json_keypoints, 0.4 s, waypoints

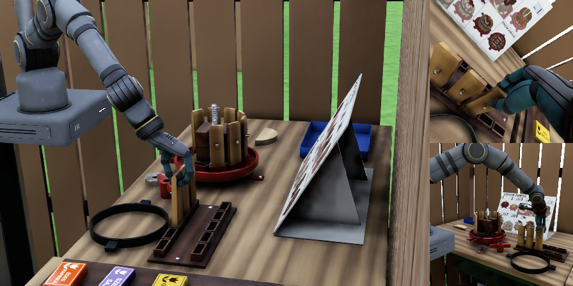R 548 -304 128, -3 -2 -100, 100 -5 -3, 7, tips 12 29 104, 20 49 105, 5 49 105. Base. Camera 979 -1475 670, -26 90 -35, 96 27 -4
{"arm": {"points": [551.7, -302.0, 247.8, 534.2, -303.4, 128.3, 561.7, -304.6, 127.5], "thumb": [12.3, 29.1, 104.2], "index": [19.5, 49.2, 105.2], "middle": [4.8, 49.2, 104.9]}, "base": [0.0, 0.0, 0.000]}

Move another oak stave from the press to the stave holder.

{"arm": {"points": [545.7, -305.5, 241.9, 534.4, -305.2, 122.1, 554.4, -306.1, 121.8], "thumb": [12.2, 36.8, 101.3], "index": [19.7, 45.9, 103.3], "middle": [4.9, 45.3, 103.0]}, "base": [0.1, 0.1, 0.000]}
